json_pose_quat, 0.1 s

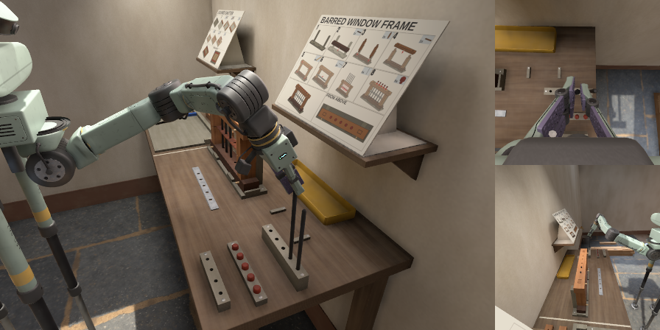R 753 -392 268, 50 0 -87, 1 -100 0, 9. Base. Camera 444 -871 622, 33 81 -48, 93 -38 0
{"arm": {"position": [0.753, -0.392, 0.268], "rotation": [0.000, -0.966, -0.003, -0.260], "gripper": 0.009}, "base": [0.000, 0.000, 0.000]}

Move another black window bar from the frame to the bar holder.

{"arm": {"position": [0.753, -0.392, 0.260], "gripper": 0.000}}
